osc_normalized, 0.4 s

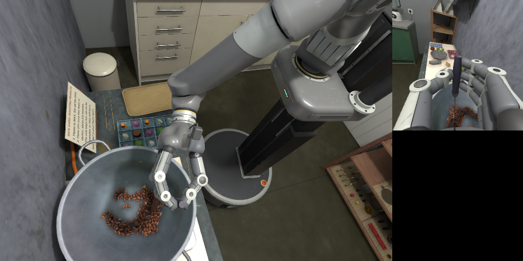R 559 407 448, 14 95 -27, 98 -9 19, 10, tips 0 -19 176, 30 14 177, 0 14 177, -30 13 178. Base. Camera 615 505 950, -21 -47 -86, -98 11 18

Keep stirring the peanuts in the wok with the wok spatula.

[0.178, -0.067, -0.115, 0.017, -0.242, 0.042, 1.00, 0.000, 0.000, 0.000, 0.000, 0.000, 0.000, 0.000, 0.000, 0.000, 0.000, 0.000, 0.000, 0.000, 0.000, 0.000]
